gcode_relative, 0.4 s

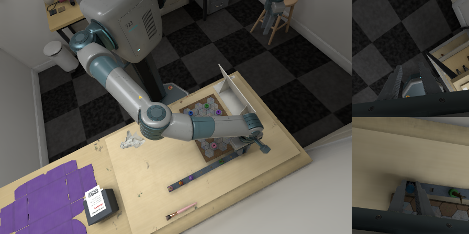R 792 -118 872, 19 -9 -98, -42 -91 0, 21. L 519 538 977, 1 -1 -100, 64 -77 1, 42. Base. Camera 720 -365 1700, -34 22 -91, 77 63 -14

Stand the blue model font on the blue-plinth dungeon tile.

T1 G91 G1 X-0.1 Y-0.4 Z17.2 A0.0 B0.0 C0.0 S0.4
